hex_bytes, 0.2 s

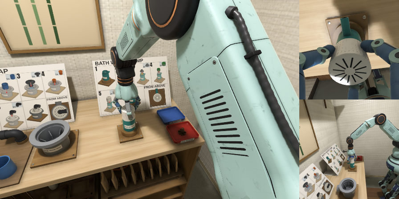R -83 423 509, 1 100 0, 93 -1 -36, 51, tips 0 -33 146, 33 9 146, -23 25 145. Base. Camera 550, 2 57 82, 100 -3 0

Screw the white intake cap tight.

8077FE7F4800800800A2480070984D97484E8816F290088E800800800
